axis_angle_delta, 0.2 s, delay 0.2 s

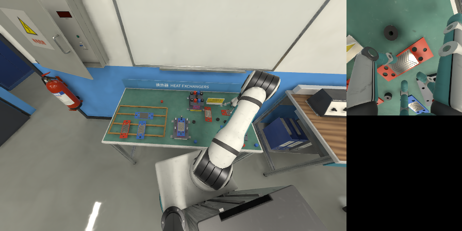R 457 -495 37, 0 0 -100, -95 33 0, 61, tips 0 -38 140, 113 -36 129, 23 31 140, -22 31 140, -113 -36 130. Base. Camera 12 164 829, 56 -16 -82, -27 -96 0

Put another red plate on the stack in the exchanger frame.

position: 0.0 0.2 0.1; gripper: 6.1; index: 0.0 0.0 0.0; middle: 0.0 0.0 -0.1; ring: 0.0 0.0 0.0; little: 0.0 0.0 0.0
base: 0.0 0.0 0.0
